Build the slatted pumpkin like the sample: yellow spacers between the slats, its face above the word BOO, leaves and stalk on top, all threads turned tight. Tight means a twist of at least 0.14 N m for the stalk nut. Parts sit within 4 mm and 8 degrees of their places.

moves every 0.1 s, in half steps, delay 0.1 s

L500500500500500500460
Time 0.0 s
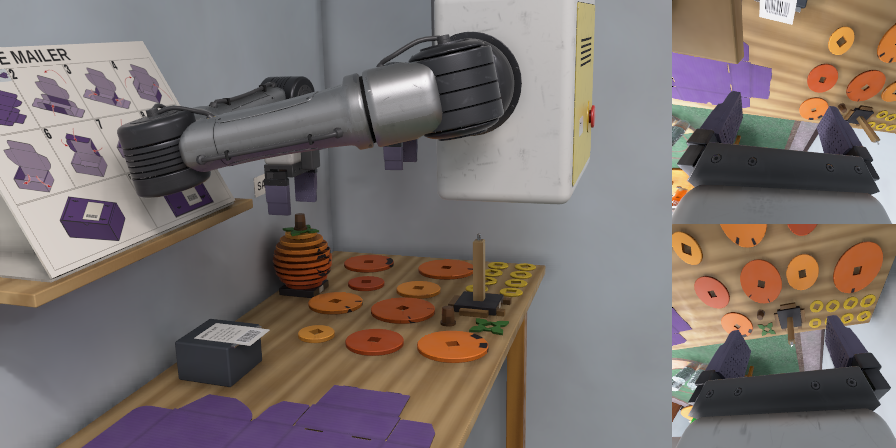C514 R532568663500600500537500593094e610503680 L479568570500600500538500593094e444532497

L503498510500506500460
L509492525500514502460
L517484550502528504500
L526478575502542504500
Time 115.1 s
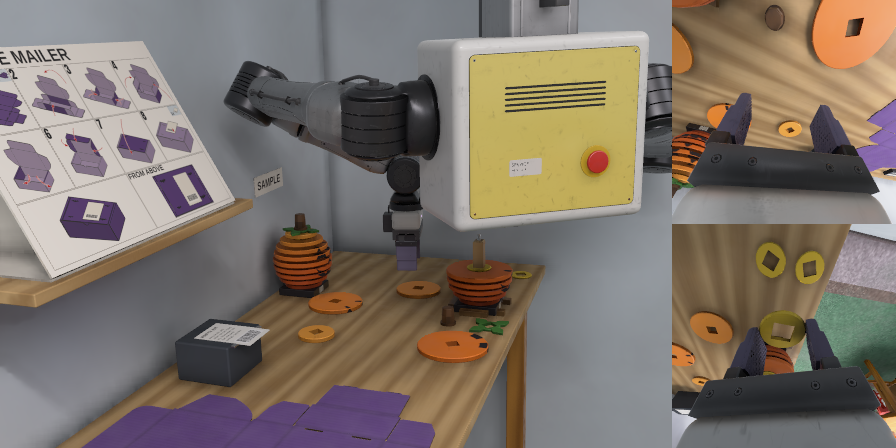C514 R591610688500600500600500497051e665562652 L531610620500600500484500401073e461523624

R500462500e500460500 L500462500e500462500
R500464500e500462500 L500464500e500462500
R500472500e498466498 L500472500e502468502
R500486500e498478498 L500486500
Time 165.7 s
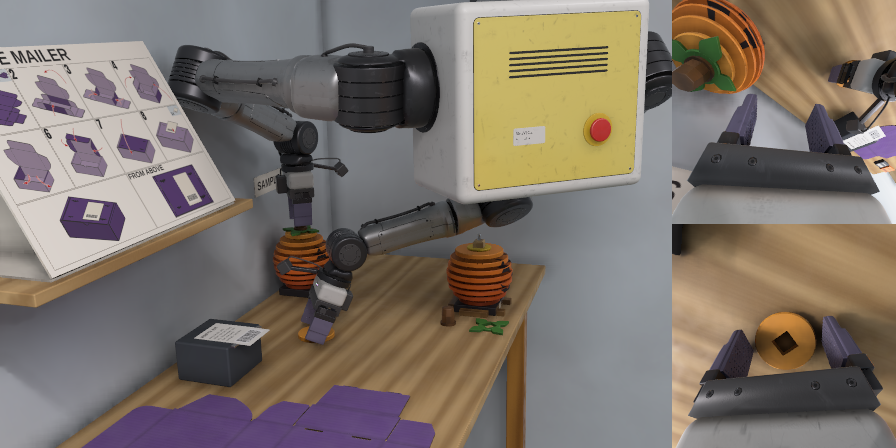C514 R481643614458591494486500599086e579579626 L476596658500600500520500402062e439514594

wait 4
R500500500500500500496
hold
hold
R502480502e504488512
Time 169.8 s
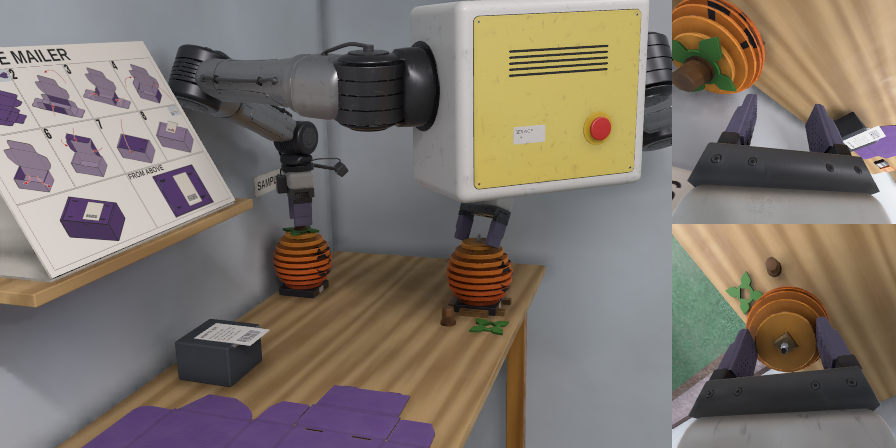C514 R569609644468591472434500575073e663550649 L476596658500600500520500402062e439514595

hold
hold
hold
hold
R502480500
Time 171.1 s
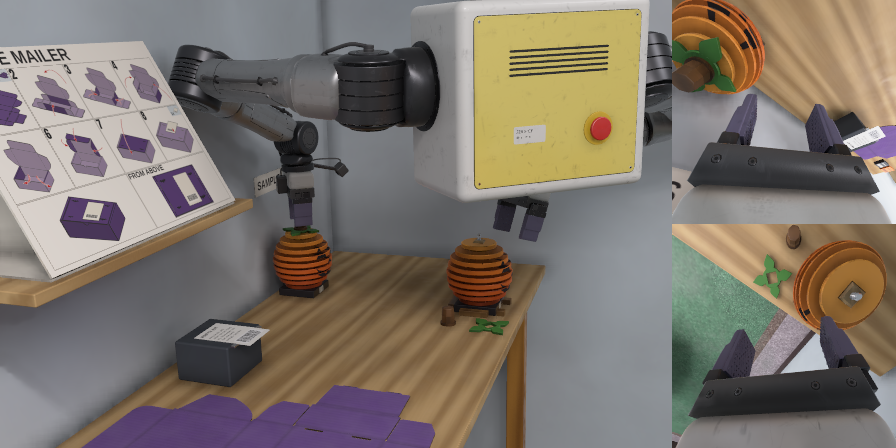C514 R588601626473596491467500594082e679546641 L476596658500600500520500402062e439514595

R512574440503564475500
R476596459501560476500e428594503
R454606474499556478500e410598504
R446604485497550480500
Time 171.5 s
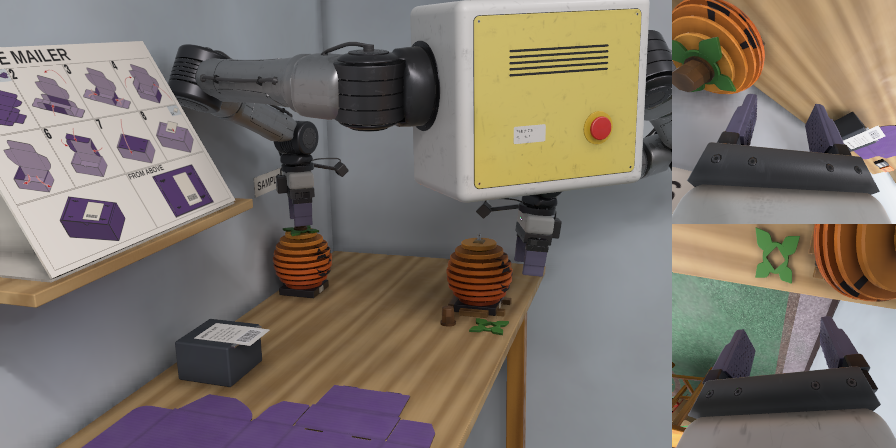C514 R589617615489599501510500600082e674560638 L476596658500600500520500402062e439514595

R450596486496544482500
R466574490496530488500
R483552494497516494500
R496526499
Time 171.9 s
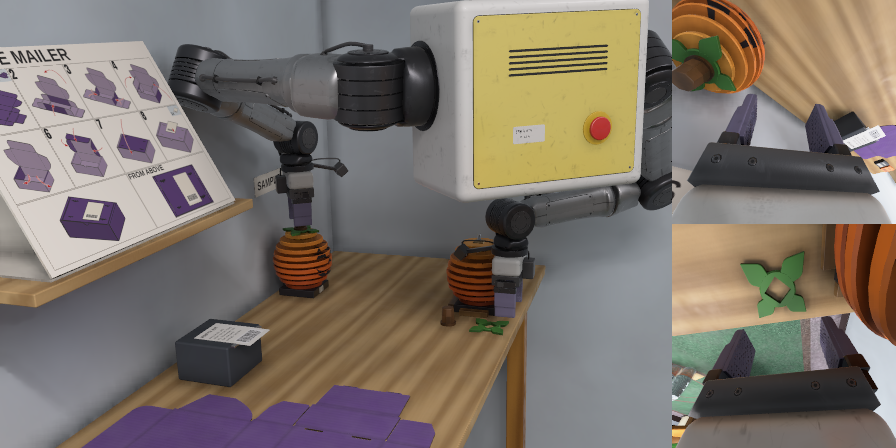C514 R580635612500600500536500593082e658576636 L476596658500600500520500402062e439514595

R500510500500500500500
hold
hold
R500498500
hold
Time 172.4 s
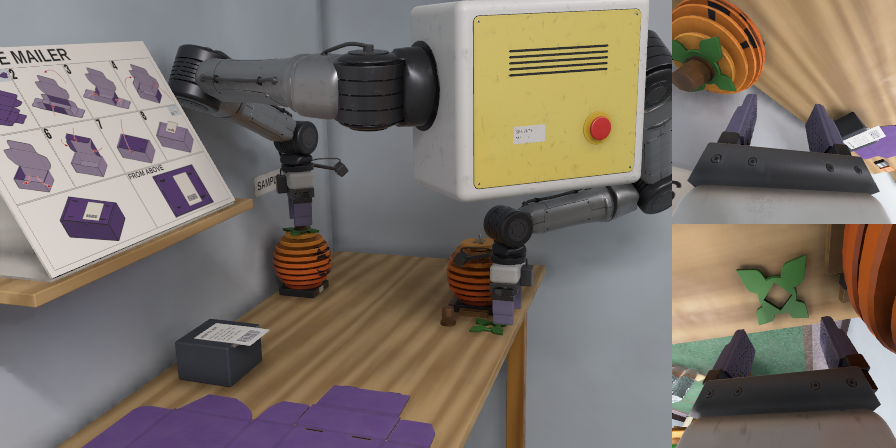C514 R579638612500600500537500593082e657578635 L476596658500600500520500402062e439514595

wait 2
R498514500
R498530500
R498536498
R500532500
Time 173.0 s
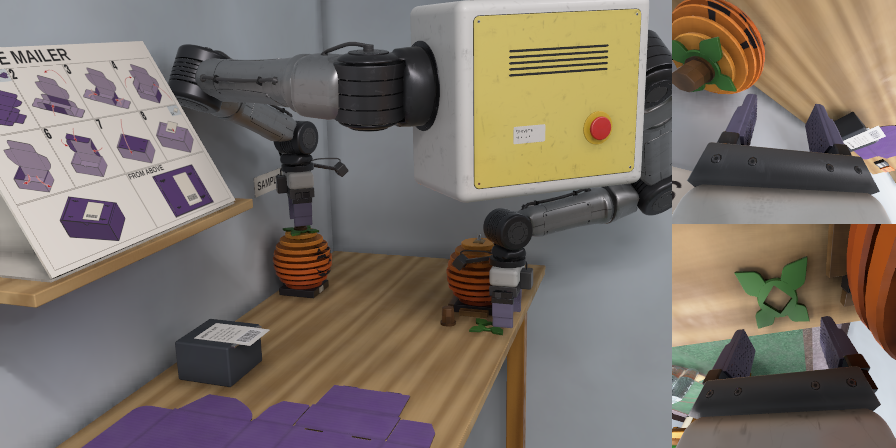C514 R579640612500600500537500593082e656579634 L476596658500600500520500402062e439514595

R502520500
hold
hold
R498500502500502500477
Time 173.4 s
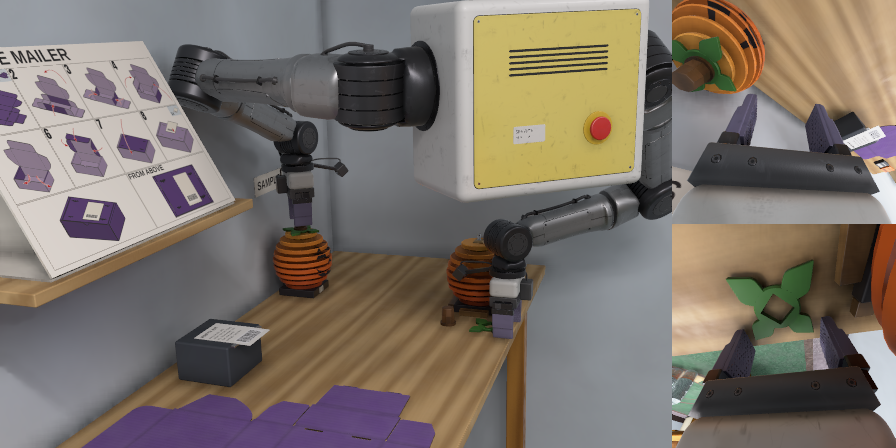C514 R579645612500600500537500593082e656580633 L476596658500600500520500402062e439514595

hold
hold
hold
hold
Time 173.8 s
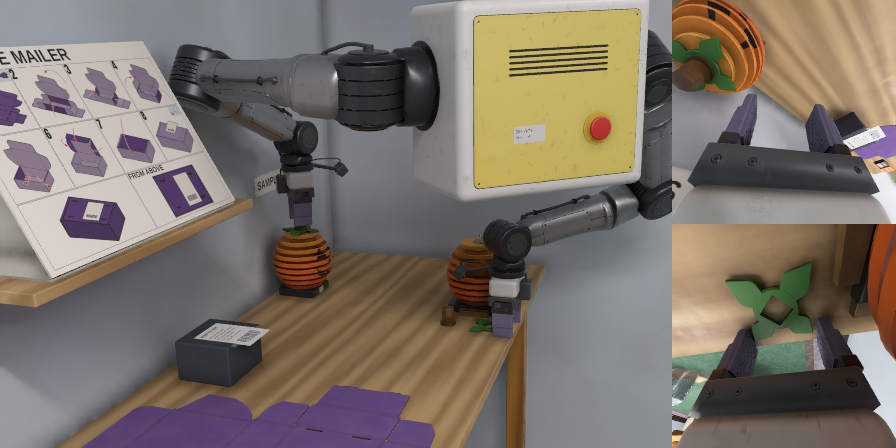C514 R579645612500600500538500593070e656580633 L476596658500600500520500402062e439514595

hold
hold
hold
R499480492500498500500 L517508492500496500484
R496454484500496500490e496490513 L538518481500492500500
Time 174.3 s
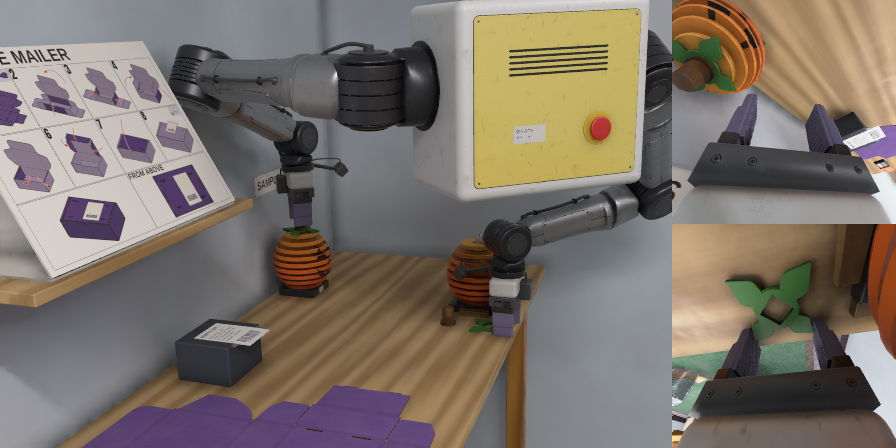C514 R579645612500600500538500593066e656580633 L476596658500600500520500402062e439514595

R482418484500488500500e480482529 L566534467500486500500
R464394489500480500500e457476542 L587544456500480500500
R449378497500472500500 L600550451500476500500
R443374499500468500500 L606552446500474500500
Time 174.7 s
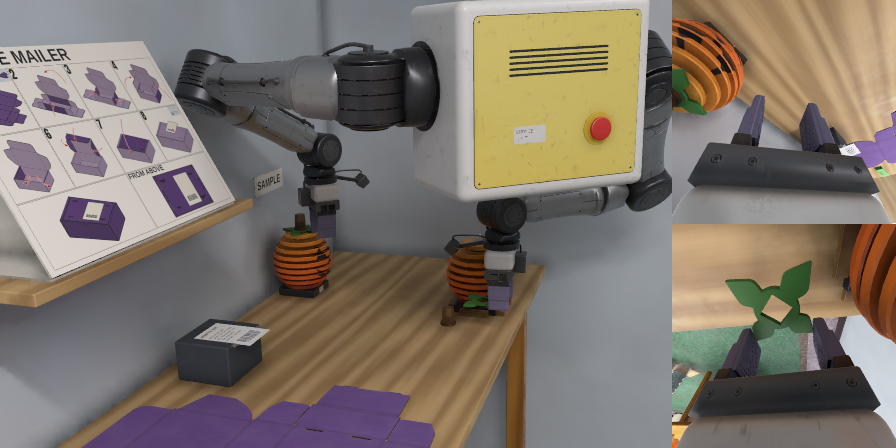C514 R574627610500600500528500596066e652577638 L491603651500600500531500405046e442516598

R446374505500464500500 L610552445500474500500
R454382516500462500500 L608552446500476498500
R476404546500460500500 L608552446500476498500
R504436574500460498500 L608552446500474500500e564556542
